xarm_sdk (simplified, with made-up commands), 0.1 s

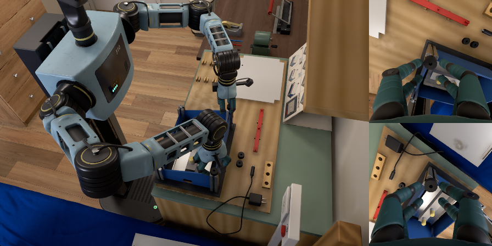R 483 -173 963, 0 0 -100, -83 -55 0, 32, tips 19 -24 131, 19 24 131, -19 24 131, -19 -23 131. L 477 85 963, 0 0 -100, 33 -94 0, 31, tips 18 24 131, 19 -24 131, -19 -24 131, -19 24 131. Base. Camera 588 -615 1793, -23 56 -79, 96 27 -9
right.set_servo_cartesian([482.5, -172.8, 962.5, -179.7, 0.0, -56.5])
right.set_gripper_position(242)
right.move_thumb(18.5, -24.1, 131.0)
right.move_index(18.6, 23.9, 130.7)
right.move_middle(-18.6, 24.0, 131.0)
right.move_ring(-18.6, -23.3, 130.7)
left.set_servo_cartesian([477.5, 84.8, 962.9, -179.8, 0.1, 19.3])
left.set_gripper_position(240)
left.move_thumb(18.3, 24.1, 131.1)
left.move_index(18.6, -23.6, 130.8)
left.move_middle(-18.6, -23.8, 130.8)
left.move_ring(-18.6, 23.8, 130.7)
base.move(0.0, 0.0, 0.0)

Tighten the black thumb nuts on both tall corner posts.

right.set_servo_cartesian([475.3, -181.8, 962.9, -179.7, -0.4, -21.5])
right.set_gripper_position(243)
right.move_thumb(18.5, -23.9, 131.0)
right.move_index(18.6, 24.0, 130.6)
right.move_middle(-18.6, 23.2, 130.6)
right.move_ring(-18.6, -23.6, 130.8)
left.set_servo_cartesian([483.8, 76.1, 962.3, -179.7, 0.1, 54.3])
left.set_gripper_position(241)
left.move_thumb(18.2, 24.6, 131.1)
left.move_index(18.6, -23.7, 130.8)
left.move_middle(-18.6, -24.0, 130.6)
left.move_ring(-18.6, 24.1, 130.4)
base.move(0.0, 0.1, 0.0)
